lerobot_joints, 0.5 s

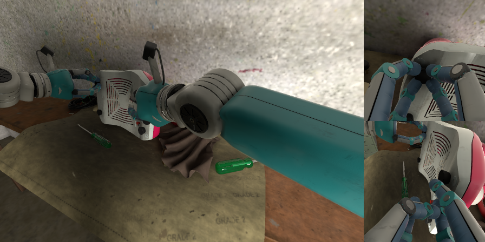R joints 52 -8 -61 67 26 -24 149, 427 282 158, 35 87 -34, 57 -49 -66, 0, tips 0 16 108, 18 0 130, 0 26 132, -18 0 130. L joints 3 23 30 91 77 -47 100, 513 511 141, 95 -21 -23, 12 -42 90, 13, tips 0 12 122, 15 0 122, 0 -14 122, -11 0 122. Torso joints 431. Head 26 31. Camera 152 40 327, 77 37 -52, 44 -90 0
{"right_j1.pos": 51.7, "right_j2.pos": -8.2, "right_j3.pos": -61.3, "right_j4.pos": 67.4, "right_j5.pos": 26.4, "right_j6.pos": -24.0, "right_j7.pos": 149.4, "right_grip.pos": 0, "right_thumb_x.pos": 0.0, "right_thumb_y.pos": 16.3, "right_thumb_z.pos": 108.4, "right_index_x.pos": 17.8, "right_index_y.pos": 0.0, "right_index_z.pos": 130.4, "right_middle_x.pos": 0.0, "right_middle_y.pos": 25.5, "right_middle_z.pos": 132.2, "right_ring_x.pos": -17.7, "right_ring_y.pos": 0.0, "right_ring_z.pos": 130.3, "left_j1.pos": 3.2, "left_j2.pos": 23.2, "left_j3.pos": 29.6, "left_j4.pos": 90.8, "left_j5.pos": 76.7, "left_j6.pos": -46.8, "left_j7.pos": 100.4, "left_grip.pos": 10, "left_thumb_x.pos": 0.0, "left_thumb_y.pos": 12.2, "left_thumb_z.pos": 121.5, "left_index_x.pos": 15.0, "left_index_y.pos": 0.0, "left_index_z.pos": 121.9, "left_middle_x.pos": 0.0, "left_middle_y.pos": -13.8, "left_middle_z.pos": 121.7, "left_ring_x.pos": -11.5, "left_ring_y.pos": 0.0, "left_ring_z.pos": 121.6, "t1.pos": 431.4, "pan.pos": 26.0, "tilt.pos": 31.5}

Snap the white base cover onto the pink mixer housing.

{"right_j1.pos": 46.2, "right_j2.pos": -4.5, "right_j3.pos": -59.2, "right_j4.pos": 77.9, "right_j5.pos": 24.8, "right_j6.pos": -30.0, "right_j7.pos": 147.2, "right_grip.pos": 0, "right_thumb_x.pos": 0.0, "right_thumb_y.pos": 18.3, "right_thumb_z.pos": 107.4, "right_index_x.pos": 18.3, "right_index_y.pos": 0.0, "right_index_z.pos": 130.8, "right_middle_x.pos": 0.0, "right_middle_y.pos": 23.8, "right_middle_z.pos": 132.2, "right_ring_x.pos": -17.8, "right_ring_y.pos": 0.0, "right_ring_z.pos": 130.3, "left_j1.pos": 4.3, "left_j2.pos": 23.0, "left_j3.pos": 28.8, "left_j4.pos": 89.5, "left_j5.pos": 76.7, "left_j6.pos": -46.8, "left_j7.pos": 100.0, "left_grip.pos": 0, "left_thumb_x.pos": 0.0, "left_thumb_y.pos": -17.4, "left_thumb_z.pos": 98.1, "left_index_x.pos": -25.4, "left_index_y.pos": 0.0, "left_index_z.pos": 84.5, "left_middle_x.pos": 0.0, "left_middle_y.pos": 27.5, "left_middle_z.pos": 83.3, "left_ring_x.pos": 25.9, "left_ring_y.pos": 0.0, "left_ring_z.pos": 84.1, "t1.pos": 432.3, "pan.pos": 26.0, "tilt.pos": 31.5}
